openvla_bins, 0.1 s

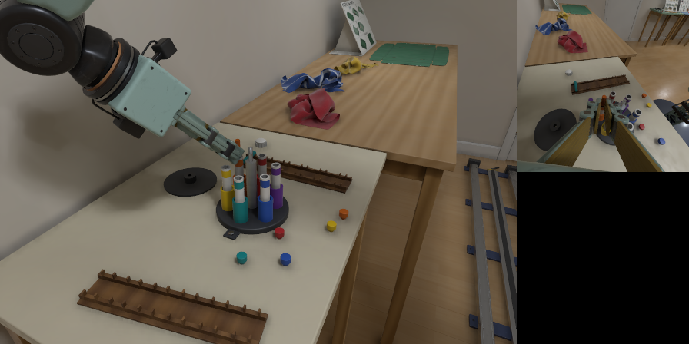R -56 -40 637, 57 38 73, 62 39 -68, 9. Camera 407, -2 -86 -50

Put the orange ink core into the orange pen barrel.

128 128 128 128 128 128 32
